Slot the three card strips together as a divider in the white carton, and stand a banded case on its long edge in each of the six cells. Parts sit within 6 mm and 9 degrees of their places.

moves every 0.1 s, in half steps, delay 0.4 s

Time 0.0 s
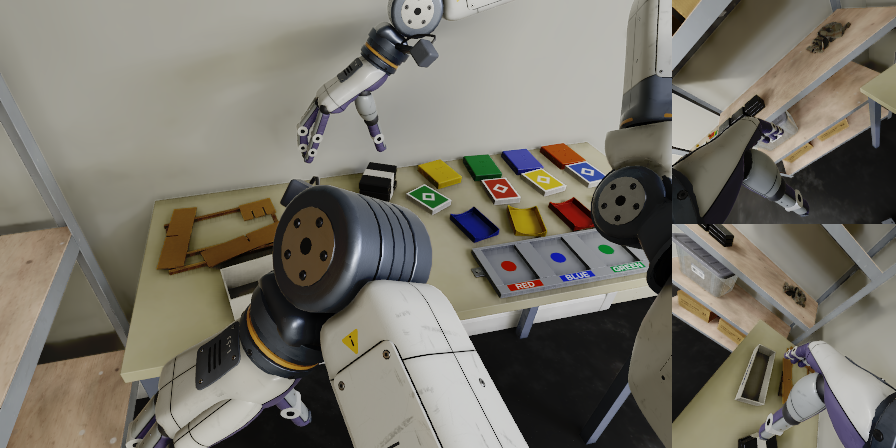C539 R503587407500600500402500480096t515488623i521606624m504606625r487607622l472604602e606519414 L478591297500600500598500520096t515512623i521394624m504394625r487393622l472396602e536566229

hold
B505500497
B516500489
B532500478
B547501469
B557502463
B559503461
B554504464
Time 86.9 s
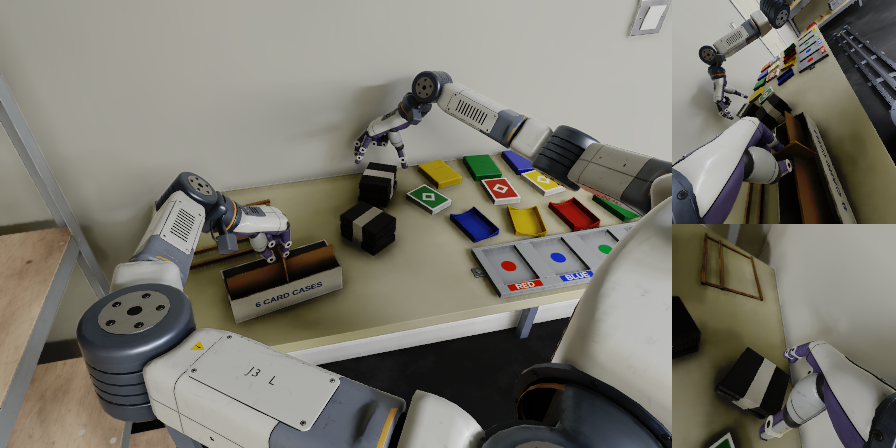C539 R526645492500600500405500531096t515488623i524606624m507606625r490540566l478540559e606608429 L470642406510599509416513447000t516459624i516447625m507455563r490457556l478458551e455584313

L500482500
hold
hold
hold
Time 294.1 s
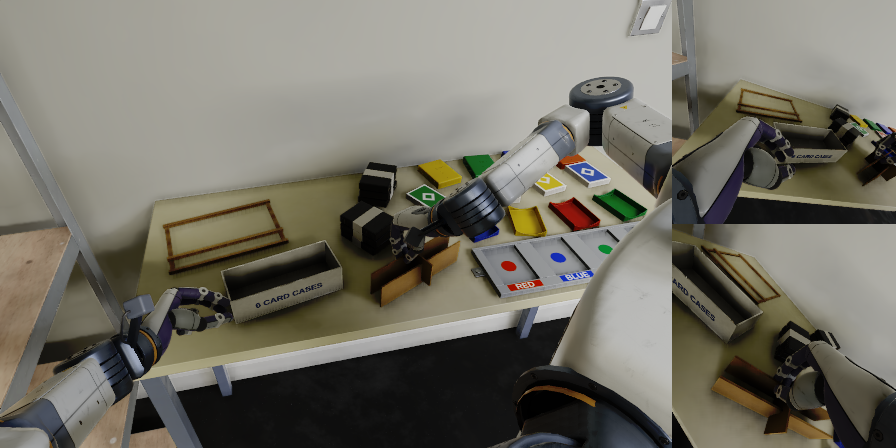C539 R532649411494600508444490582000t515540624i524552625m506553625r490542557l478542551e615587434 L452640370574553541547502412009t514465625i524441626m506441625r490460566l479461560e449569267

R500502500
R500506500
R500508500
R500510500
R500508500
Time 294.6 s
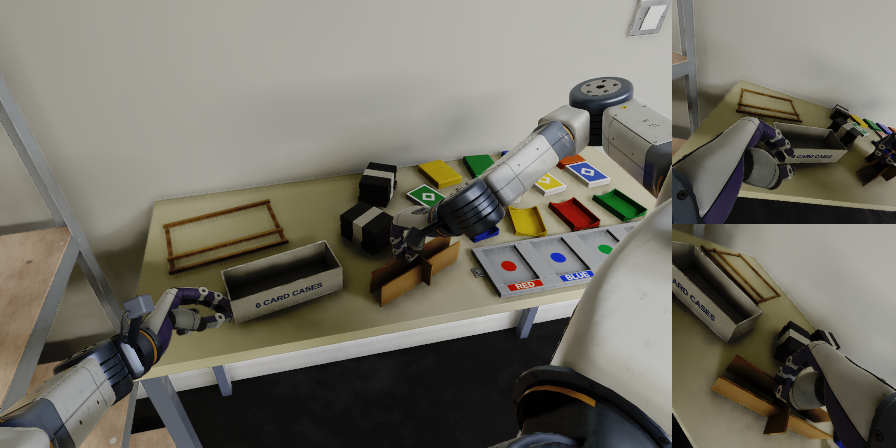C539 R532649411494600508444490582000t515540624i523553625m506553625r490542556l478542551e615587434 L452640370574553541547502412009t514465625i524441626m506441625r490460566l479461560e449569267

R500508500
R500508500
R500508500
hold
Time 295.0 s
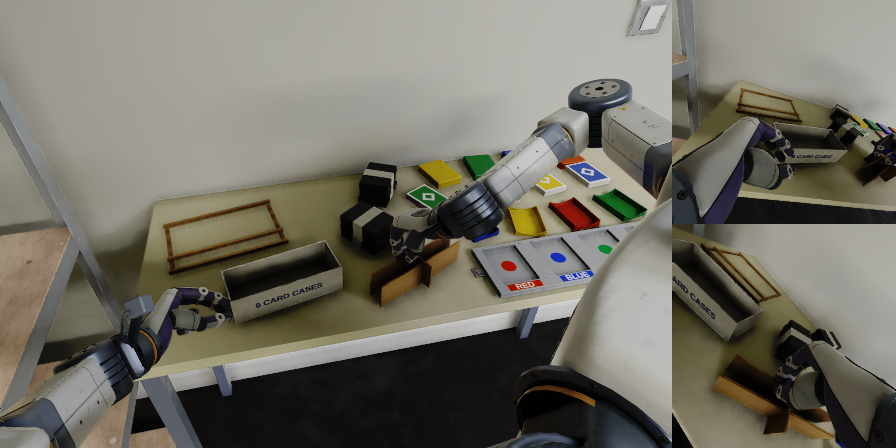C539 R532651411494600508444490582000t515540624i523553625m506553625r490542556l478542551e615588434 L452640370574553541547502412009t514465625i524441626m506441625r490460566l479461560e449569267

Rt502518492r500501499
hold
hold
Lt501501500i500498500m500501500
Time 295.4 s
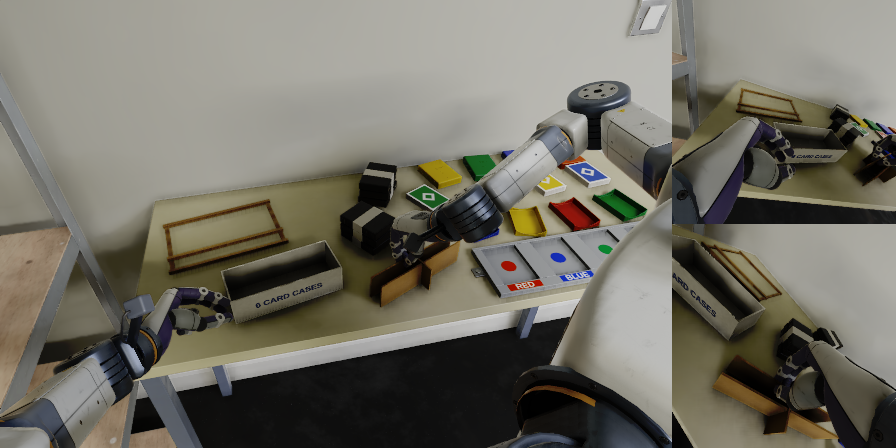C539 R532652411494600508444490582000t515540624i523553625m506553625r490542556l478542551e615589434 L452640370574553541547502412009t514465625i524441626m506441625r490460566l479461560e449569267

Lt500511502i499486503m500507494
Lt500527502i497470502m499517475
Lt500539499i494461499m500515460
Lt501536496i495467495m500506459
Li494482495m501500476
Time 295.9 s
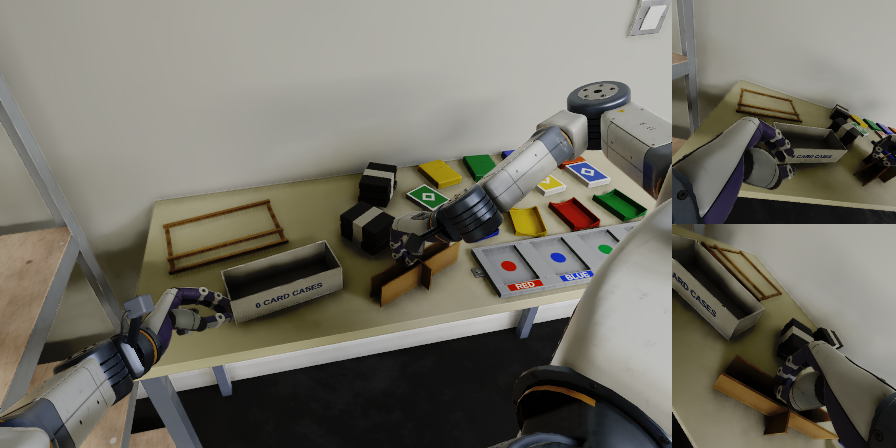C539 R532652411494600508444490582000t514540624i523553625m506553625r490543556l478542551e615589434 L452640370574553541547502412010t515466625i524440626m506442625r490460566l479461560e449569267

hold
Lt500504499m501499497
hold
hold
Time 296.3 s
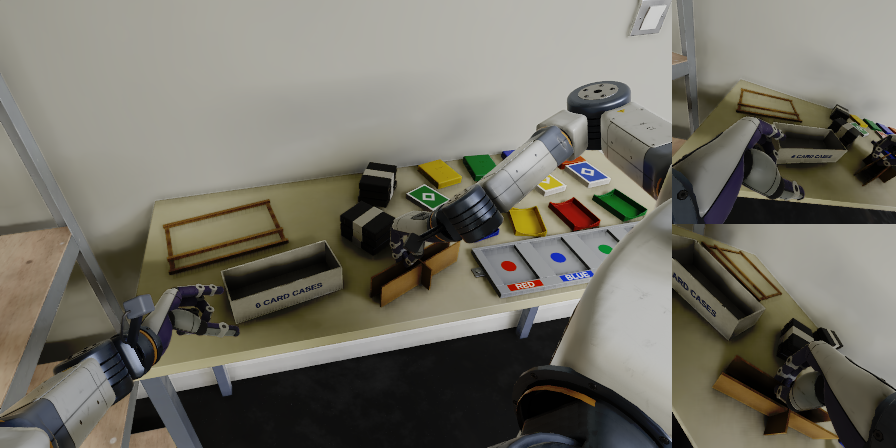C539 R532652411494600508444490582000t514540624i523553625m506553625r490543556l478542551e615589434 L452640370574553541547502412062t515506625i518399626m506458580r490460566l479461560e449569267

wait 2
Rt501514495i499493497m499493496
Rt500505499i500498499m500498499
Rt500499500i500501500m500501500
Rt500497500i500503500m500503500
Rt500497500i500504500m500504500
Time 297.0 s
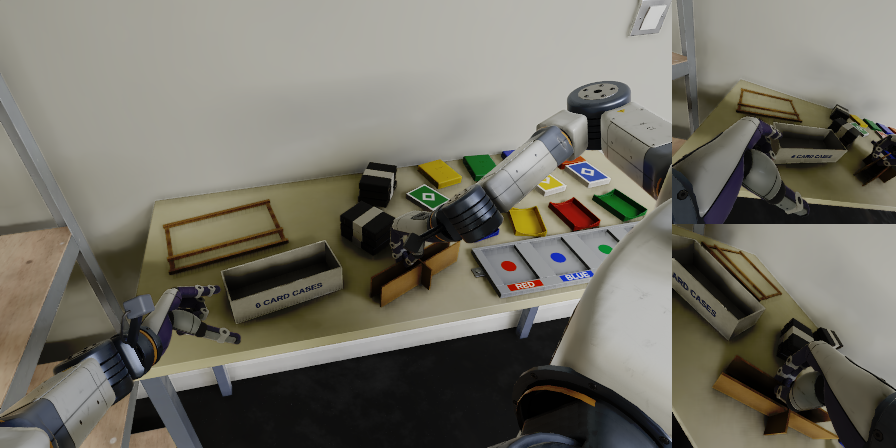C539 R532652411494600508444490582000t514540624i523553625m506553625r490543556l478542551e615589434 L452640370574553541547502412070t515513623i515399625m507456575r490460566l479461560e449569267

hold
Ri500503500m500503500r500499502l500499501
Rt501499500r500496503l501497503
Rt501499500i500502500r500498506l501497504
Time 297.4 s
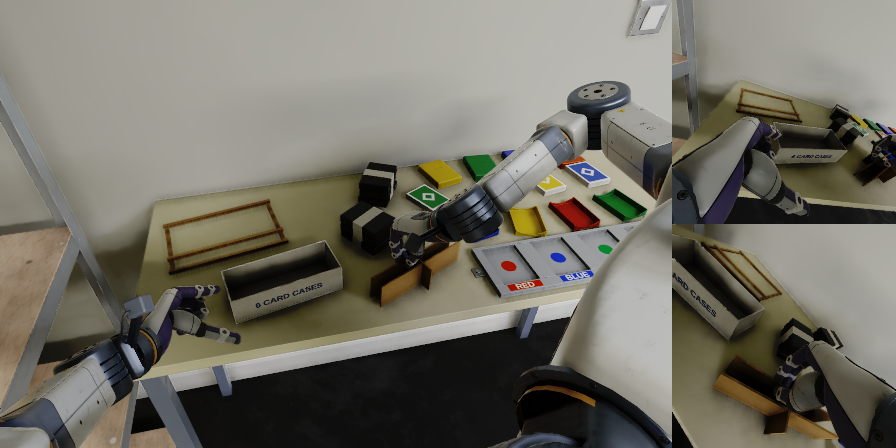C539 R532652411494600508444490582004t514537624i523555625m506556625r490543556l478542551e615589434 L452640370574553541547502412070t515513623i515399625m507456575r490460566l479461560e449569267

Rt501499500r500499504l500499504
Rt500499500r500500503l500500503
Rr500501504
Rl501500502
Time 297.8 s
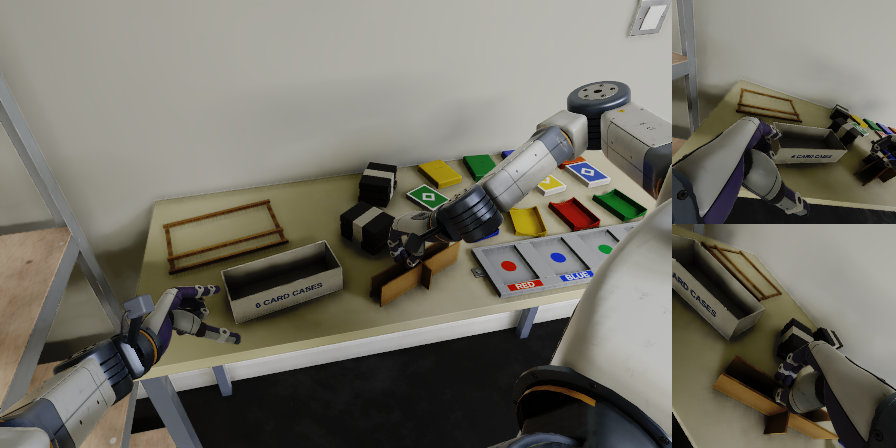C539 R532652411494600508444490582008t515535624i523558625m506559625r490540559l478540553e615589434 L452640370574553541547502412070t515513623i515399625m507456575r490460566l479461560e449569267

Rr500501503
Rr500500502l500500502
Rl500500502
Rr500499501
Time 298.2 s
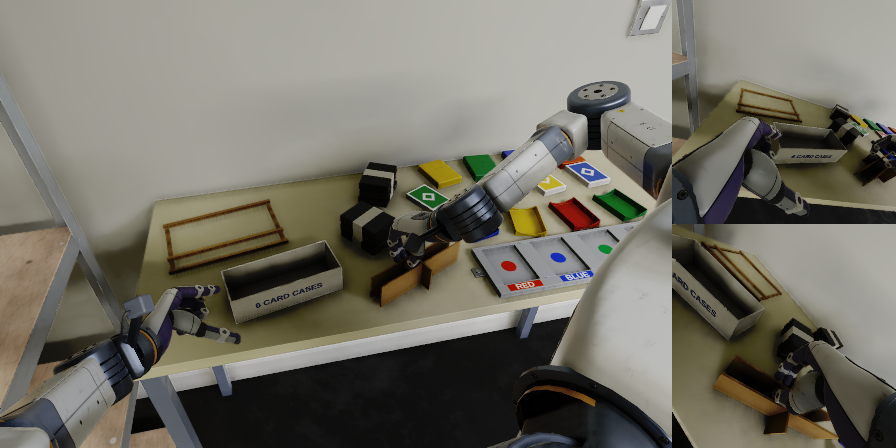C539 R532652411494600508444490582009t515535624i523559625m506559625r490541564l478540557e615589434 L452640370574553541547502412070t515513623i515399625m507456575r490460566l479461560e449569267

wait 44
R500496500 L512496502500498502500t500486502i500508501e500506490
R500490500 L527494508497496505500t500483502i500512501e502504482
R500482500500498500500 L556488517492494509500t500485501i500509500e504494480
R502478500 L578482526489492512500t500489500
R509480506 L600476532489488516500t500489500i500505499
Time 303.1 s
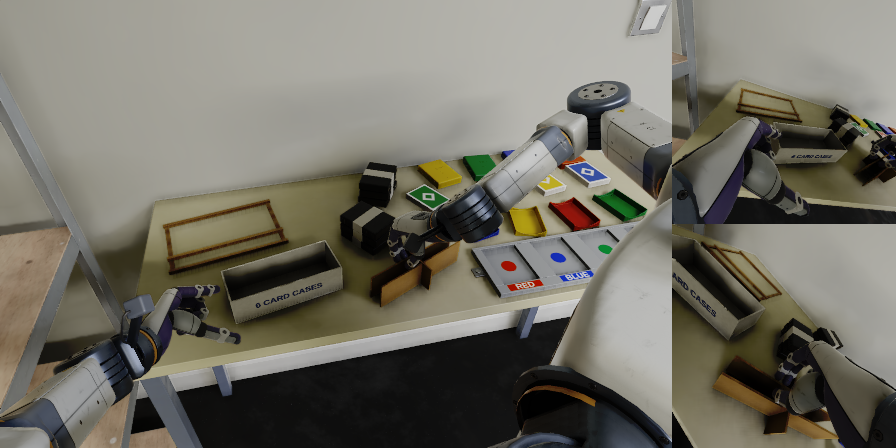C539 R532652411494600508444490582009t515535624i523559625m506559625r490540566l478540559e615589434 L452640370574553541547502412070t515512623i515398625m507456575r490460566l479461560e449569267

R518482514 L611478535488486520500t500487500i500509500
R527490520498500502500 L615482536486486520500t500489500i500510500
R532496523497500504500 L617488536484488519500t500491500i500510500
R536500524e558494495 L617492538486486520500t500492500i500511500
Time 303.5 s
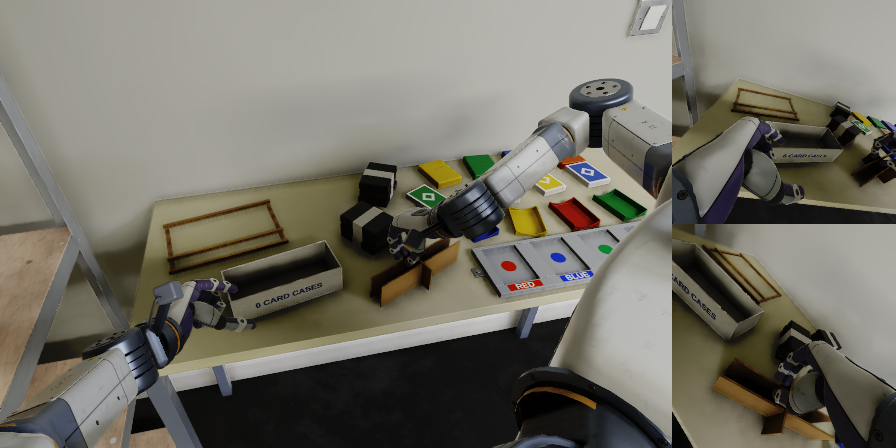C539 R532649411494600508443490582009t515535624i523559625m506559625r490540566l478540559e617587434 L462638374569560541550501414045t515493625i515410626m507456575r490460566l479461560e449566264

R538500526497500504500e560492494 L617498538486486520500t500491500i500512500e498504589
R538500526e561490492 L617506538486486520500t500490500i500514500
R536500526497500504500 L615514536484486519500t500489500i500512500
R536500526 L611518537486488520500t500495498i500507498m500500499
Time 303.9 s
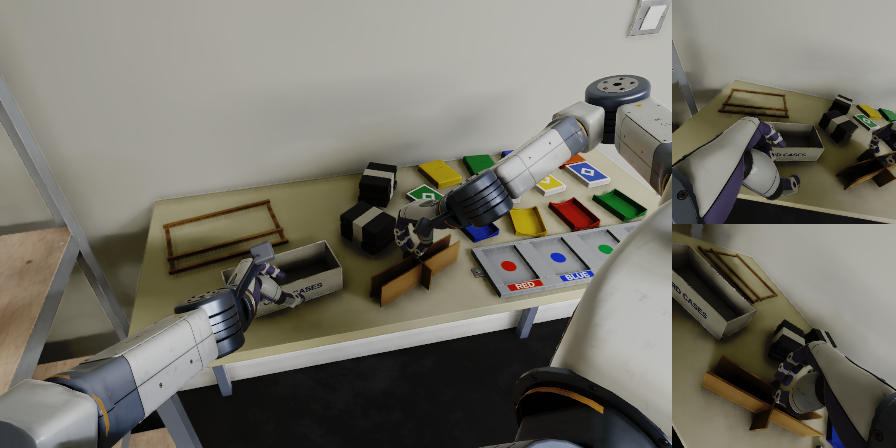C539 R537647415493600507444490582009t515535624i523559625m506559625r490540566l478540559e626586434 L484635380557572540558500418025t515480625i515422626m507456575r490460566l479461560e450562273

R538500526498500502500 L603524537489488516500t500497499i500504499
R536500524498500502500 L579534532491492513500t500496499i501506499e542512623
R533500521497500504500 L556542528494494507500t501490497i502511497m500500497r500500497l500500498e538522595
R524500515 L531538520t500499501i500500501m499500500r500500501l500501500e519530555
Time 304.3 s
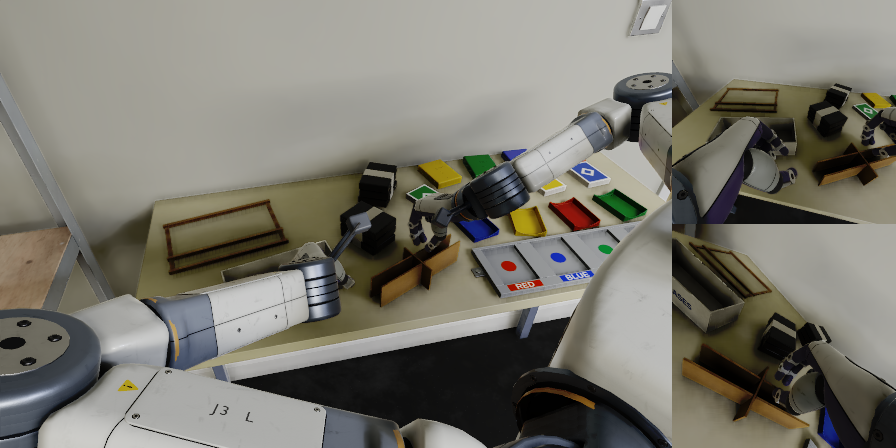C539 R544647419491599505444491582009t515535624i523559625m506559625r490540566l478540559e638585432 L506636387543582538565501424006t515468625i515438626m507456575r490460566l479461560e453562297

R516500509 L518530514t500499500i500501500r500500501l500501500e507538528
L505518507t499506502i499494502m500500502l500500501
R504500503498500500500 Lt499502501
hold
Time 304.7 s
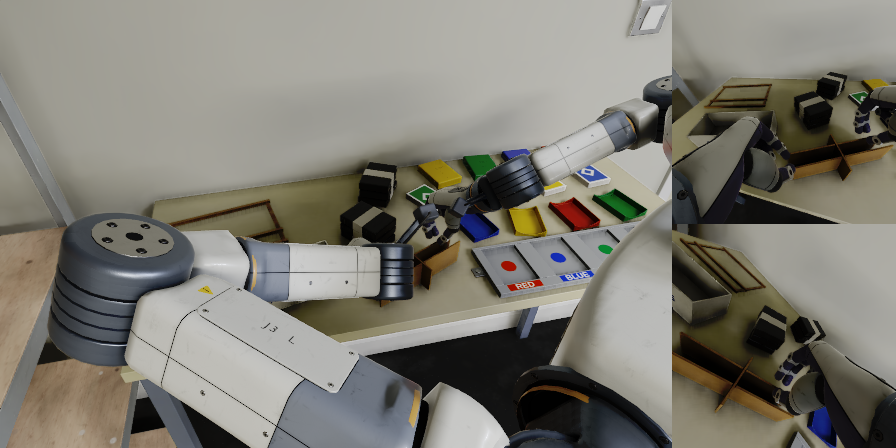C539 R550647424489599504444491582009t515535624i523559625m506559625r490540566l478540559e648585429 L520643393535587535568502427000t516462622i517447623m507456572r490460565l479461559e460566317

hold
hold
R498506500502500500500 L502508502
R498514502502498500500 L505518505
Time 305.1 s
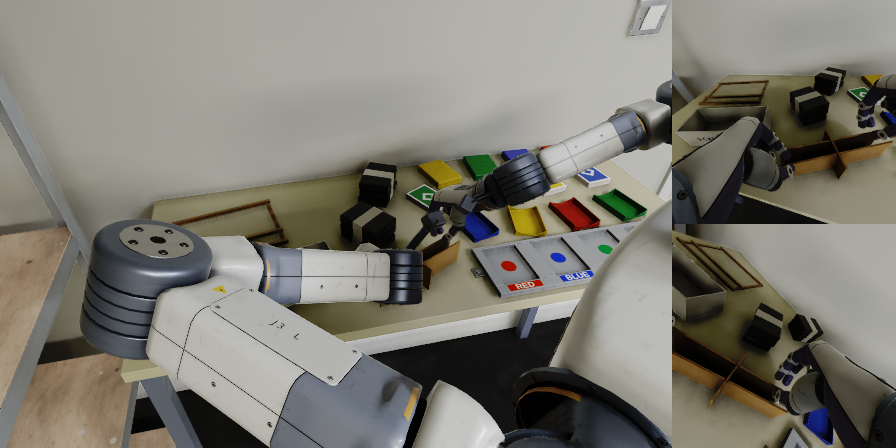C539 R552647425489599503444492582009t515535624i523559625m506559625r490540566l478540559e650585428 L521646394535587535569502427001t515466624i516442625m506456574r490460566l478461559e459569318

R498520502502498500500 L507524507
R500520502 L506522509
R500516500 L505516507
R500514500 L505514505
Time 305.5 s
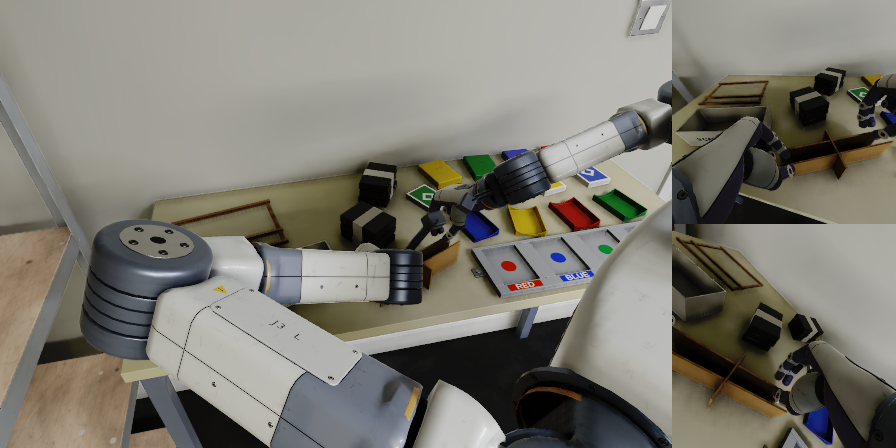C539 R552647425489599504444491582009t515535624i523559625m506559625r490540566l478540559e649585428 L521647394535587535569502427001t515466625i516441626m506456574r490460566l478461559e460570319

R500508500 L504508503
hold
hold
hold
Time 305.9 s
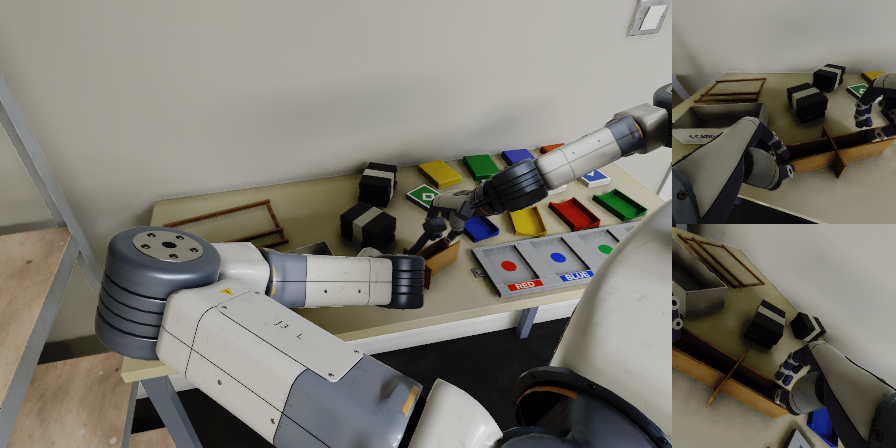C539 R552651425489599504443491582009t515535624i523559625m506559625r490540566l478540559e649587428 L523651396535587535569501427001t515465625i516441626m506456574r490460566l478461559e460574321

R500500498500500502500t500504500i501496500m500496500 Lt500494500i500505500
hold
Rt500504500i500496500 Lt501494500i501506500
Rt500504500i500496500m500496500 Lt501497499i501503499
Rt500504500i500496500m500496500 Lt501490496i502510496m500500498r500500498l501500499
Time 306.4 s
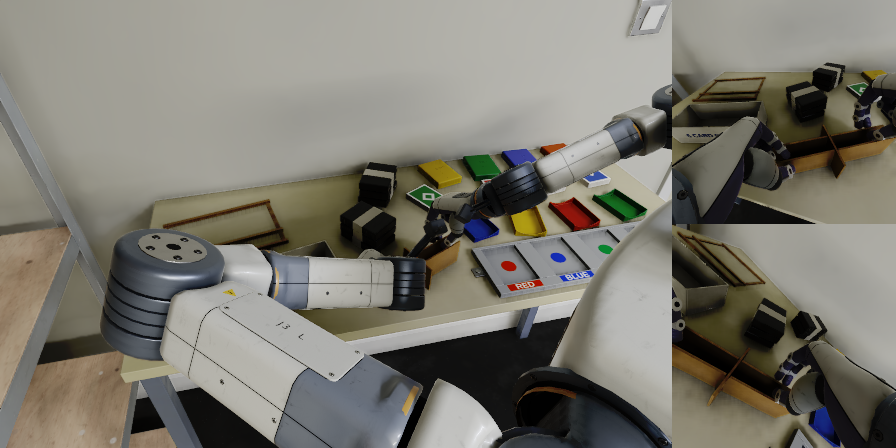C539 R552651425489599504443490582008t515535624i523559625m506558625r490540566l478540559e649587428 L523652396535587535569502427001t515465625i516442626m506456574r490460566l478461559e461574321

Rt500499500i500495500m500501500 L500502500t502483493i503517493m500500497r500500497l501500497
Rt501507498i499498499m500498499r500500499 Lt502480491i503520491m500500497
Rt502515494i498495497m500495497r500500497l501500498 Lt502481492m500500497r500500497l501500497
Rt502522491i497493496m499491495 Lm500500497r500500497l501500498
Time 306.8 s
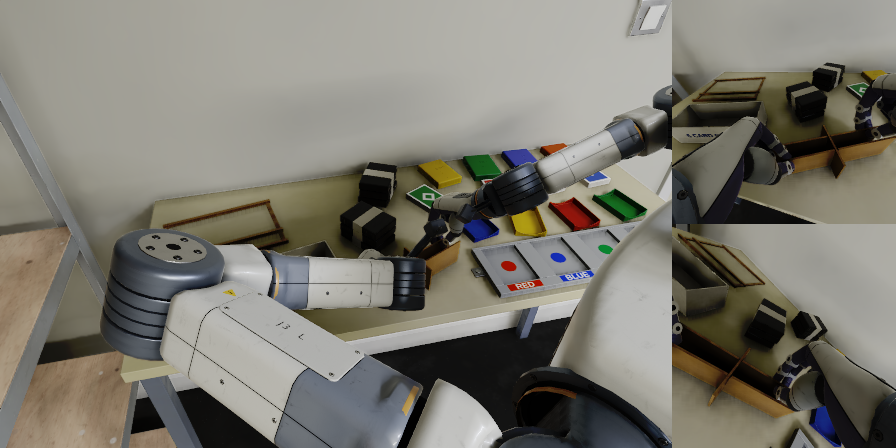C539 R552651425488599504443490582000t515539625i524554626m506554625r490540566l478540559e649587428 L523652396535587535569502427000t515460625i517446626m506456574r490460566l479461559e461574321

Rt502519492r500500497l501501497 Lm500500497l500500498
Ri498491497r500500497 Lm500500497r500500497l500500498
Rm500491496l500500498
R500498502r500500497l500500498 L500498500m500500497r500499497l500499498
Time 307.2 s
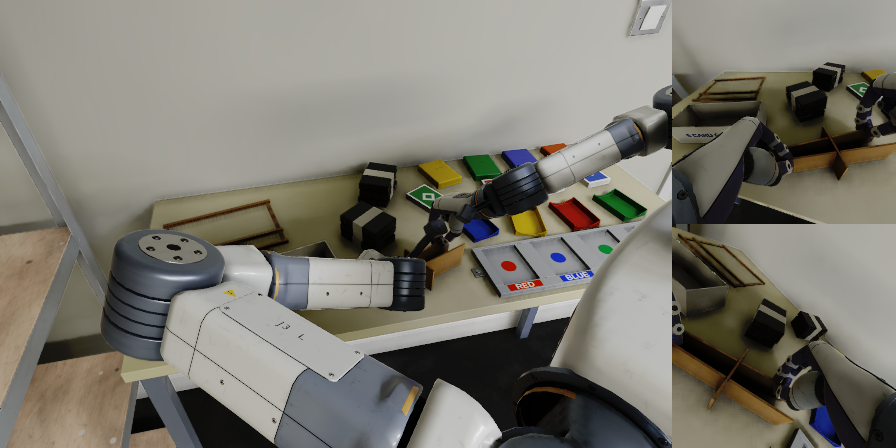C539 R552652425488599504443490582000t515541624i524554625m506554625r490540564l479540558e649587428 L523652396535587535569502427000t515459624i519447626m506456570r490460562l479461556e461574321

R500496502 L500494500
R500492500i498491496r500501497l500501498 L500492500m500500497r500499498l500499498
R500490500 L500490500
R500490500r500501498l500501498 L500490500t503482492m500499498r499499499l500499499
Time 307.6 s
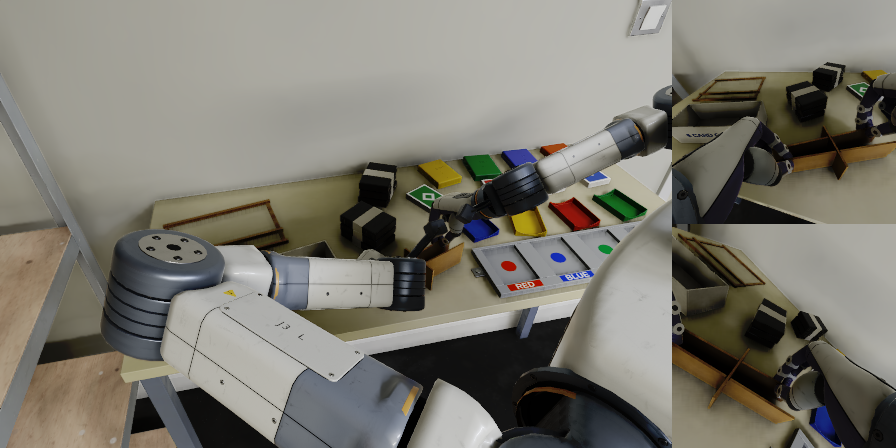C539 R552652425488599504443490582000t515541624i523553625m507554625r490540561l479540555e649587428 L523652396535587535569502427000t515459624i519447626m506456567r490460559l479461553e461574321

R500490500 L500490500
Rr500501498l500501498 L500494500e504488503
R500496500 L500496500r500499499l500499499e504490503
hold
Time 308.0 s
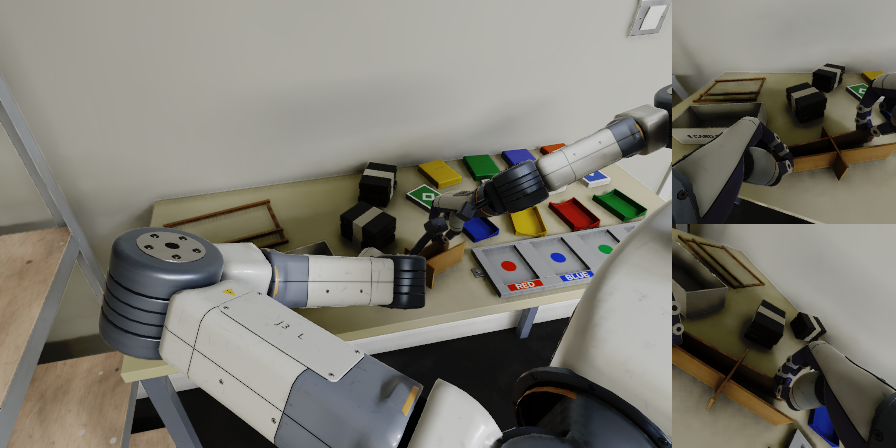C539 R552650425488599504443490582000t515541624i524553625m507554625r490541558l478541553e650587428 L523650396535587535569502427000t516459624i519447626m506456564r490459557l479459552e461573321

Rr499502499
hold
hold
Le488532487
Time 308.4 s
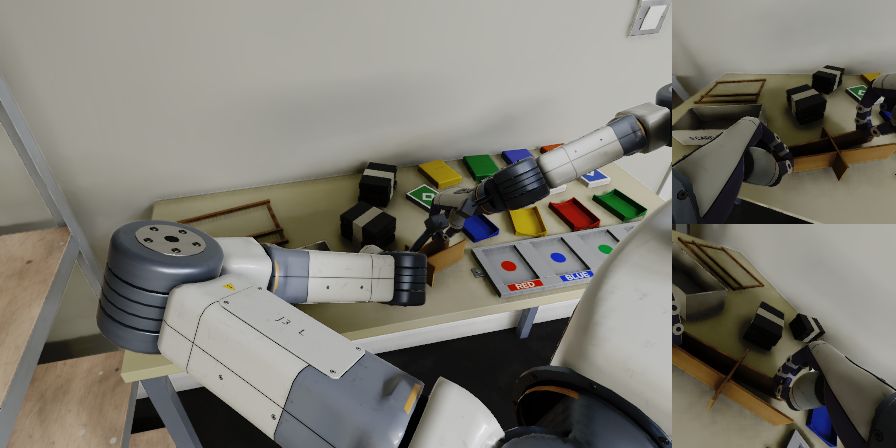C539 R552649425488599504443490582000t515541624i524553625m507554625r490542556l478542551e650586428 L523649396535587535569502427000t516459624i519447625m506455563r490458556l478458551e461572321

Le482564478
Le479584473
Le483588472
Le486596467
L502500500e486628456
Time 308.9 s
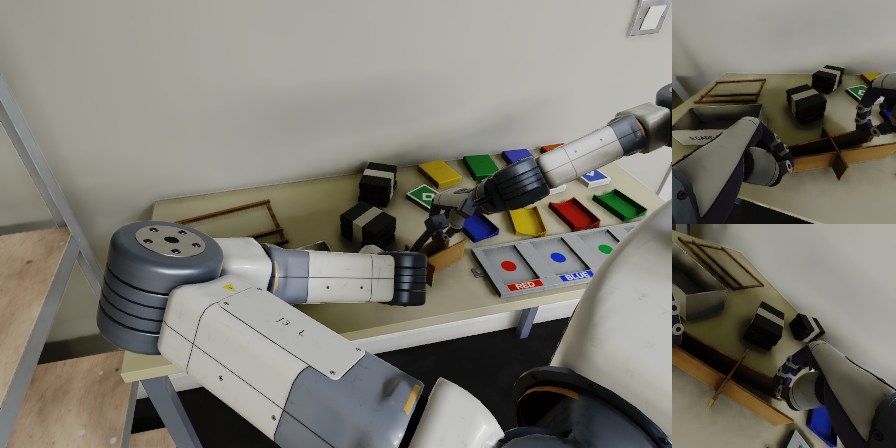C539 R552649425488599504443490582000t515541624i524553625m507554625r490543556l478542551e650586428 L523649396535587535569502427000t516459624i519447625m506455563r490458556l478458551e459577319

L496504497500498500500e495634456
Le506590473
Lt504482493r500499500e506562481
hold
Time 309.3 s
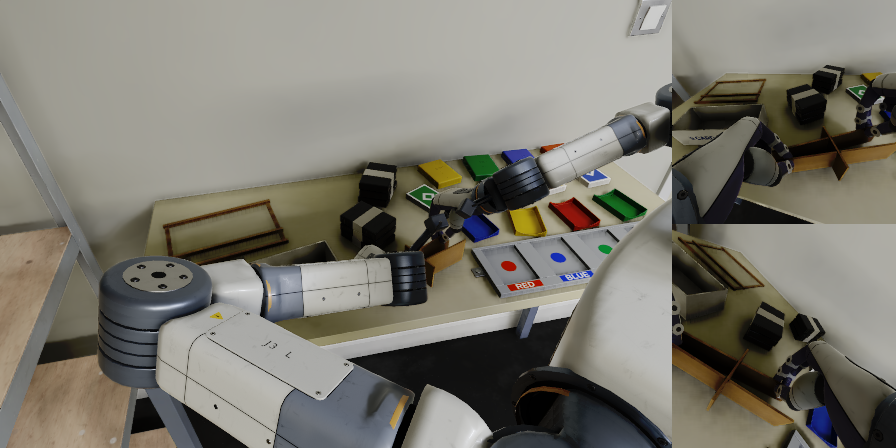C539 R552649425488599504443490582000t515541624i524553625m507554625r490543556l478542551e650586428 L524649396535587535568502427000t516459624i519447625m506455563r490458556l478458551e457592314

hold
hold
L500500500
hold
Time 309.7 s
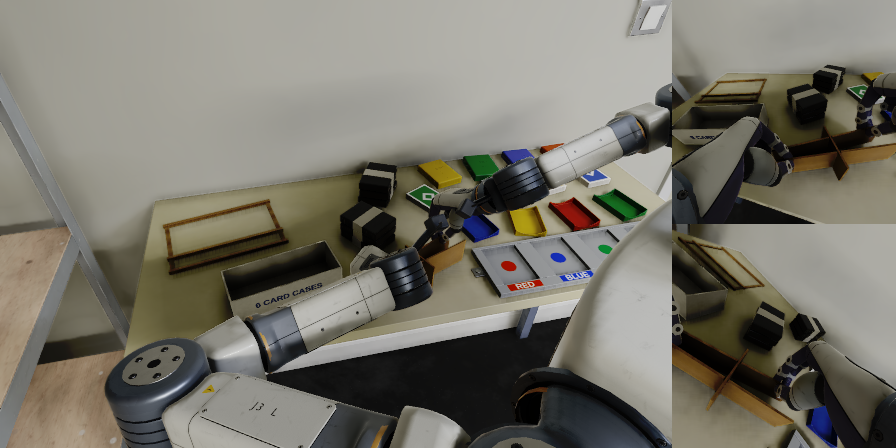C539 R552649425488599504443490582000t515541624i524553625m507554625r490543556l478542551e650586428 L523649396535587535569502428000t516459624i519447625m506455563r490457556l478458551e457604310

R500498498 L500496500
R502492498500502500500i498492497m499490495 L502492498500498500500
R502480498500504500500 L502482498498496500500
R502470498500506500500 L502470498498496500500
R500460498 L500460498498496500500
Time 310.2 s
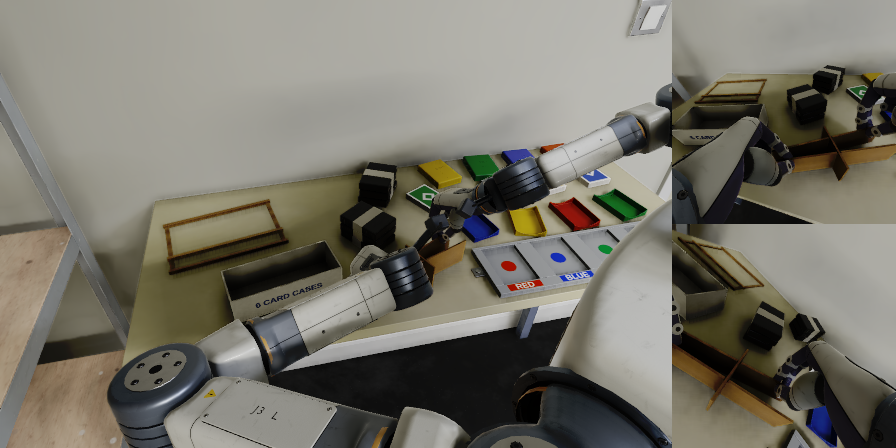C539 R552649425488599504443490582000t515541624i524553625m507554625r490543556l478542551e650586428 L523649396535587536569502428000t516459624i519447625m506455563r490457556l478458551e457604310

R500456498500504500500 L501456496500496500500
R498452498500504500500e497478504 L500454498500496500500
R496452497500504498500e491474504 L496452499500496500500e499480506
R484456497500504498500 L482456498e489468492
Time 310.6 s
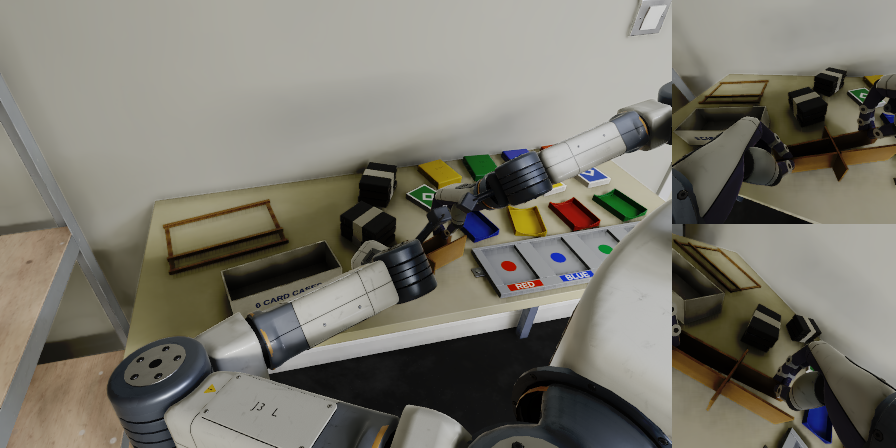C539 R552644425488599504446490583000t515541624i523553625m507554625r490543556l478542551e650585428 L523644396534587536571501429000t516459624i519447625m506455563r490457556l478458551e457602311

R468468496498506498500 L464468497498502500500
R450478494498506500500 L445476499
R438490492500506500500 L435490497498506498500
R436496491500506500500 L429496498500506498500
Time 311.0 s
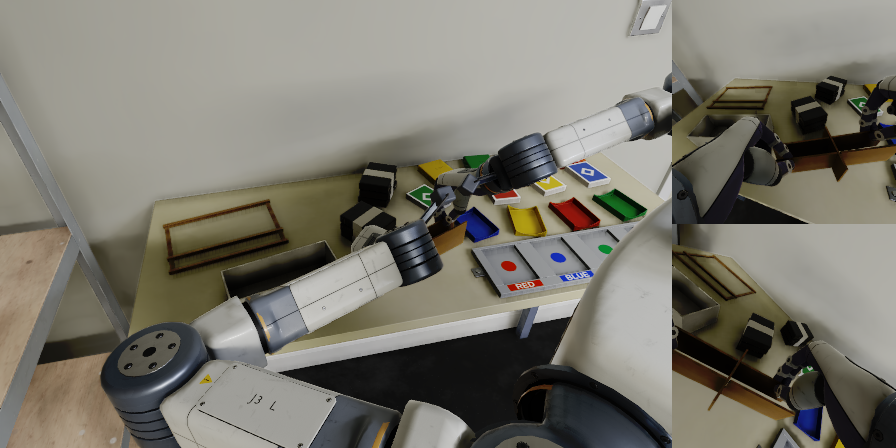C539 R551635424489599505448490585000t515541624i523553625m507554625r490543556l478542551e648580429 L522636395533587536572501431000t516459624i519447625m506455563r490457556l478458551e457598312

R435500491500506500500 L429500498500506500500
R436500491500506500500 L429500498502506500500
R436500491502506500500e421494508 L431500496500506500500e485486444
R437500489e424492503 L429500496500506500500e487486444
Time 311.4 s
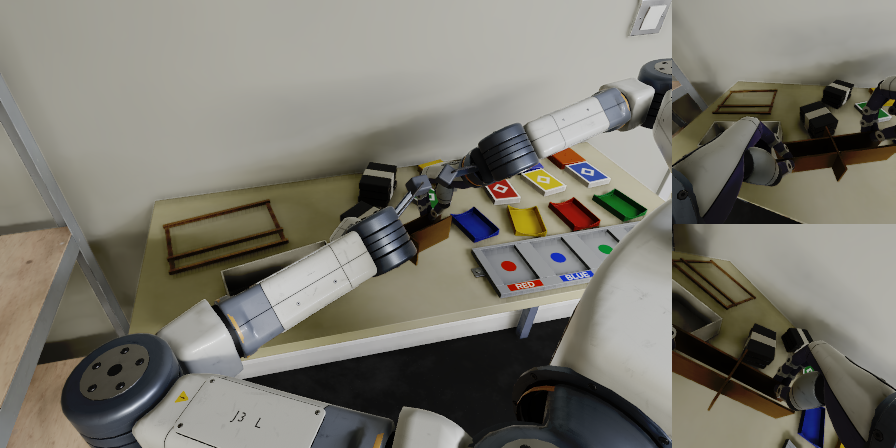C539 R541632423490599504451491587000t515541624i523553625m507554625r490543556l478542551e635579433 L511633395535587534570500429000t516459624i519447625m506455563r490457556l478458551e452594302

R437500489500506500500 L431498496500506500500e490486451
R436500491500506500500 L431500498500506500500e492486458
R436498491500506502500 L429500498
R436498491500506502500 L429500498500504500500t505482493
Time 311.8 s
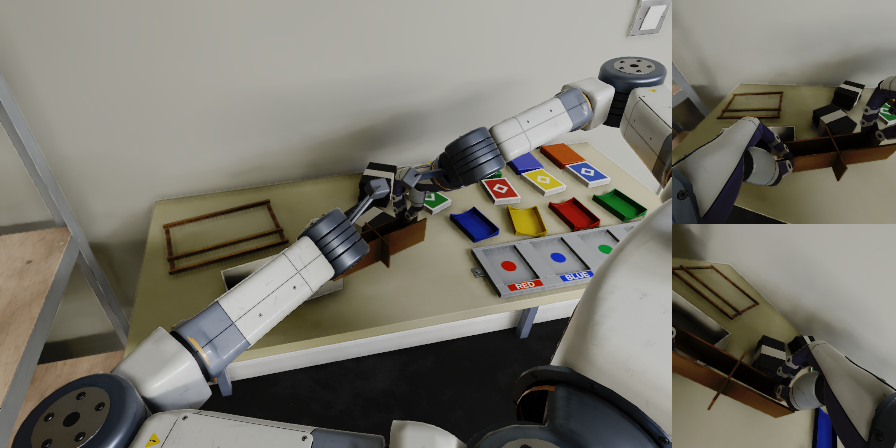C539 R529632421490599505454491588000t515541624i523553625m507554625r490543556l478542551e620578434 L498633394536587533567500426000t516459624i519447625m506455563r490457556l478458551e449592291

R436498491500506500500 L431500496500506500500
R436500491500506500500 L431500498502506500500
R436500491500506500500 L431500498500506500500
R436500491500506500500e436500483 L431500498500506500500
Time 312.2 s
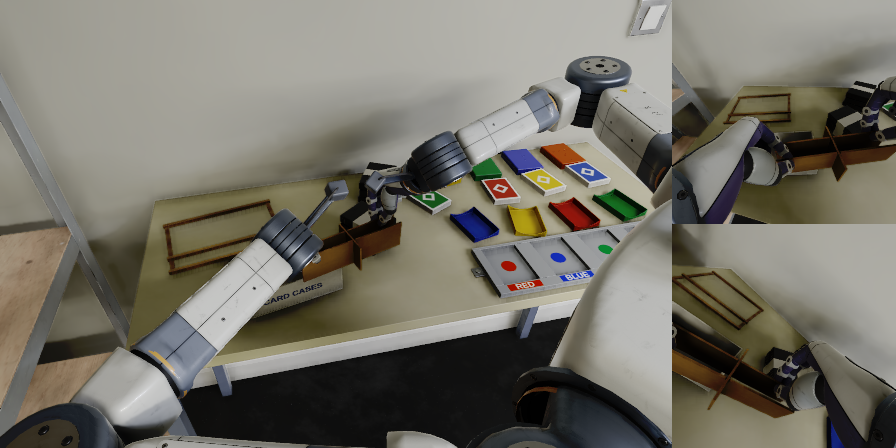C539 R517632420489599505458491590000t515541624i523553625m507554625r490543556l478542551e606578434 L485633394537587532565500424000t517459624i519447625m506455563r490457556l478458551e448590283

R436500491502506500500e433496478 L431498498500506500500
R437500489502506500500e435498477 L431500496
R437500489500506502500m498489494e440502476 L431500496500504500500
R438498492500506502500e442500474 L435498497500506500500
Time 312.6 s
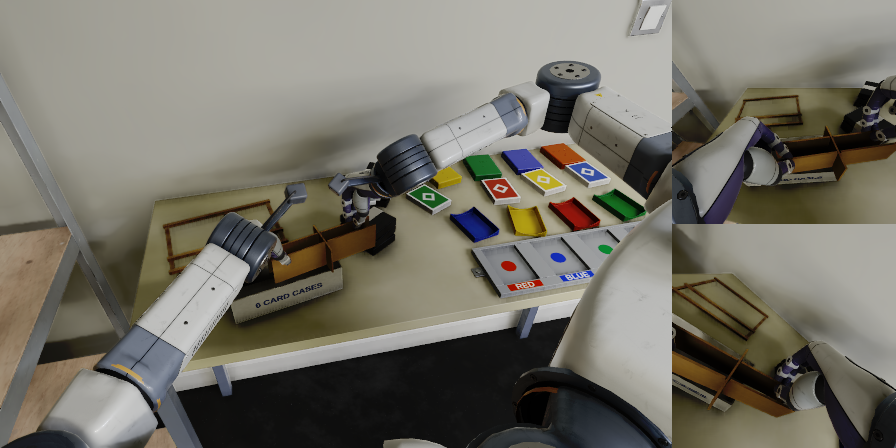C539 R505632418490599505461491592000t515541624i523553625m507554625r490543556l478542551e593579431 L472633394539587530561500421000t517459624i519447625m506455563r490457556l478458551e447589278

R448500494 L445500499
R462504494 L459504500500504500500
R478508496500502500500 L478508500
R492510498 L492510500
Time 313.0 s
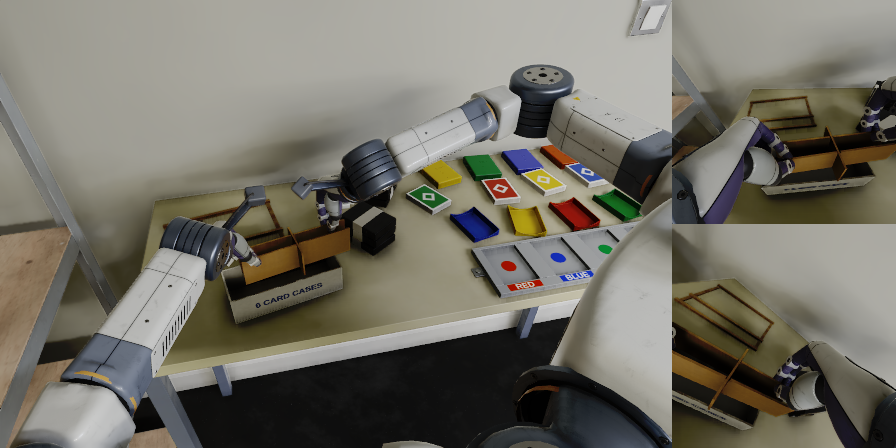C539 R492632416490599506465491593000t515541624i523553625m507553625r490543556l478542551e581579426 L458632393540587529559500419000t517459624i519447625m506455563r490457556l478458551e447588276

hold
hold
hold
R500502500 L502504498
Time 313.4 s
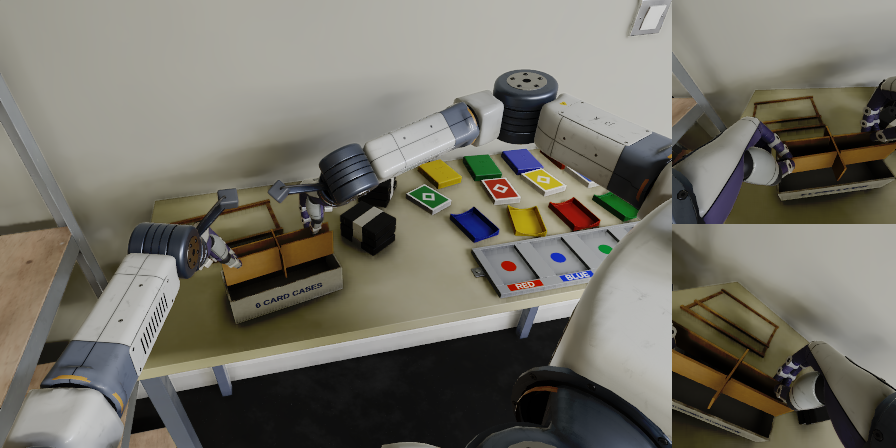C539 R487633415490599506467491594000t515541624i523553625m507553625r490543556l478542551e576579424 L453634393541587528557500418000t517459624i519447625m506455563r490457556l478458551e447588276

R500506498 L502506498
R500508498 L502508498
R498508498 L502508498
hold
hold
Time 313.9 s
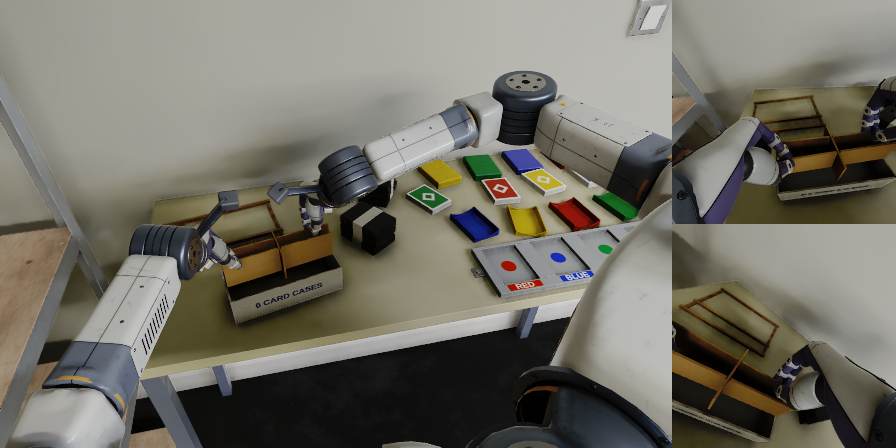C539 R487634415490599506467491594000t515541624i523553625m507553625r490543556l478542551e576580424 L453634393540587528557500418000t517459624i519447625m506455563r490457556l478458551e447589276

hold
L500502500
R500502500
hold
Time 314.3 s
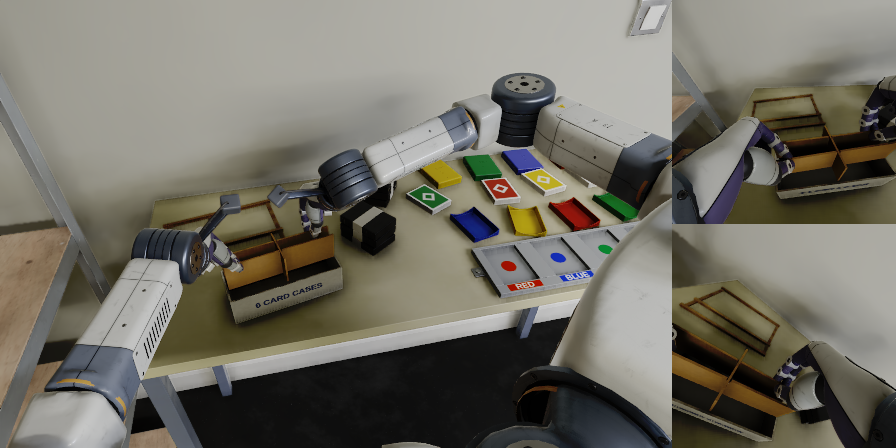C539 R487635415490599506467491594000t515541624i523553625m507553625r490543556l478542551e576580424 L453636393541587528557500418000t517459624i519447625m506455563r490457556l478458551e447589276

hold
hold
L500502500
R502502498 L498504500
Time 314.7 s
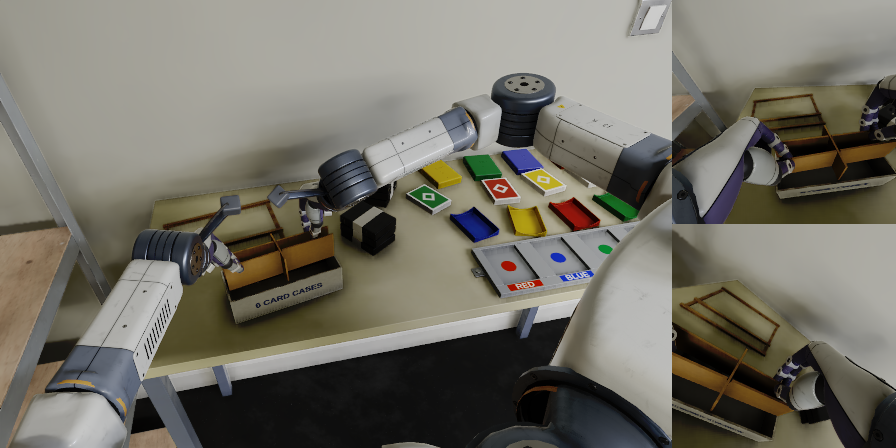C539 R487635415490599506467491594000t515541624i523553625m507553625r490543556l478542551e576581424 L453636393541587528557500418000t517459624i519447625m506455563r490457556l478458551e447589276

R502504498 L498506500
R500506500 L498506500
R500506500 L500506500
R500506500 L500506500
R500506500 L500506500
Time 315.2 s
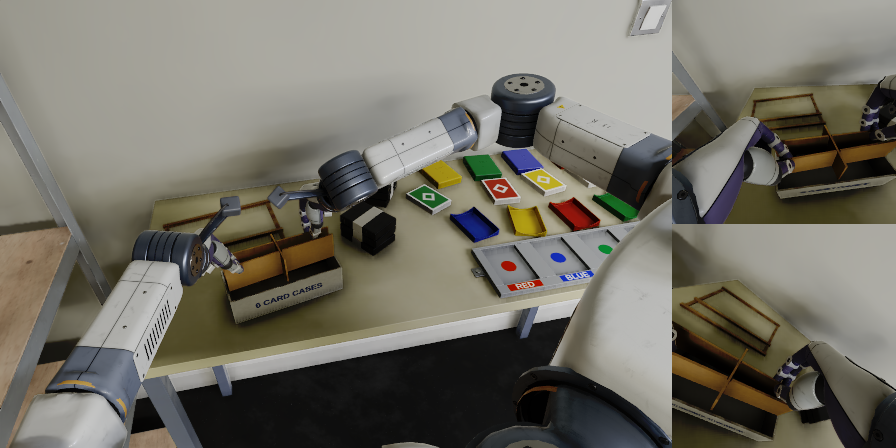C539 R487636415490599506467491594000t515541624i523553625m507553625r490543556l478542551e576581424 L453636393541587528557500418000t517459624i519447625m506455563r490457556l478458551e447590276

R500506500 L500506500
hold
hold
hold
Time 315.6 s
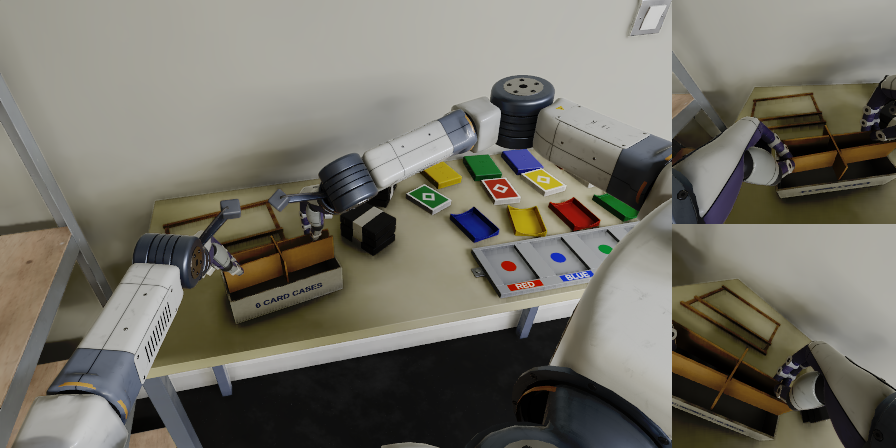C539 R487637415490599506467491594000t515541624i523553625m507553625r490543556l478542551e576581424 L453638393541587528557500418000t517459624i519447625m506455563r490457556l478458551e447590276

R500506502500498500500 L500506500500502500500
R500512502500496502500 L500512500
R502518502t502517494i499492497m498490495 L500516500502502500500
R502518502502496502500 L500518502502502502500
R500518502502496502500 L500518502502504502500
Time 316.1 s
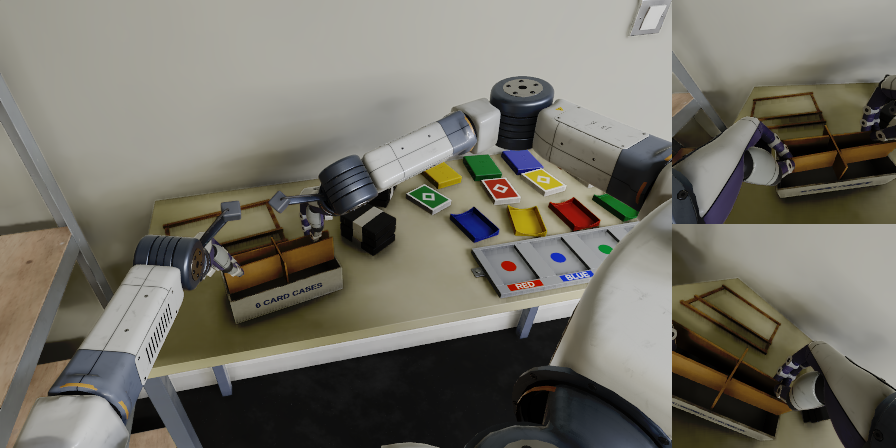C539 R487637415490599506466491594000t515541624i523553625m507553625r490543556l478542551e576582424 L453638393541587528557500418000t517459624i519447625m506455563r490457556l478458551e447590276

R500518502500496502500t502518493i498493497m500492496 L500518502
R500520502500496502500 L500518500
R500520500500496502500 L500520500500502500500
R500520500 L498520500
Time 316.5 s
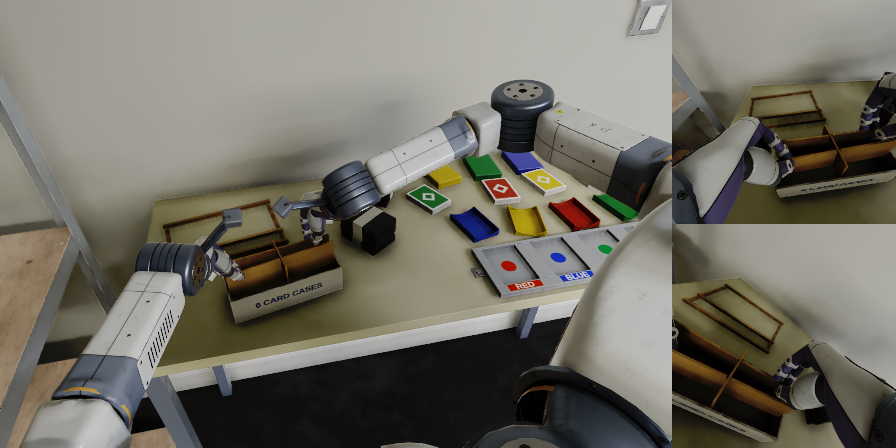C539 R487641415489599506464490593000t515540624i524553625m505553625r490543556l478542551e577584424 L453642393540587528555501417000t517459624i519447625m506455563r490457556l478458551e448592276

R500520500e500504500 L498520500e500500500
R500522500 L498520500
R500520500 L500520500
R500520500 L500518500
